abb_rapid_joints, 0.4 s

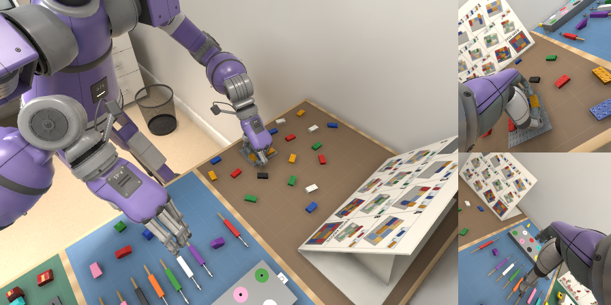R joints 69 62 -34 143 -129 97 -119, 419 -206 225, 0 0 -100, 100 0 0, 96, tips 15 -12 123, 21 106 124, 4 106 125, -13 107 122. L joints 28 43 -25 123 29 -63 19, 418 167 4, -1 -2 -100, -92 39 0, 16, tips 16 -25 107, 18 -67 108, 7 -44 63, -10 -43 56. Torso joints 404. Base. Camera 658 -331 655, -37 55 -75, 85 52 -4
T_ROB_R: MoveAbsJ [69.2,62.1,-33.9,143.3,-129.2,96.6,-119.5], vmax, fine, tool0;
T_ROB_R: g_MoveTo 96.0;
T_ROB_R: Set_thumb [14.9,-12.0,123.1];
T_ROB_R: Set_index [21.1,105.6,124.2];
T_ROB_R: Set_middle [3.9,106.3,125.3];
T_ROB_R: Set_ring [-12.6,106.7,121.6];
T_ROB_L: MoveAbsJ [27.9,42.8,-25.0,122.6,28.6,-62.8,18.6], vmax, fine, tool0;
T_ROB_L: g_MoveTo 15.9;
T_ROB_L: Set_thumb [15.9,-24.9,106.8];
T_ROB_L: Set_index [17.8,-67.1,108.2];
T_ROB_L: Set_middle [6.5,-44.4,63.0];
T_ROB_L: Set_ring [-10.0,-43.4,55.5];
Set_torso [404.4];
Set_base [0.0,0.0,0.0];

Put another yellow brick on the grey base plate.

T_ROB_R: MoveAbsJ [69.3,62.0,-33.9,143.2,-129.2,96.6,-119.5], vmax, fine, tool0;
T_ROB_L: MoveAbsJ [27.6,42.5,-25.1,122.0,28.1,-62.1,18.5], vmax, fine, tool0;
T_ROB_L: g_MoveTo 1.1;
T_ROB_L: Set_thumb [15.6,-31.7,103.9];
T_ROB_L: Set_index [19.2,-57.9,104.1];
T_ROB_L: Set_middle [6.6,-44.5,63.0];
Set_base [0.1,0.0,0.0];
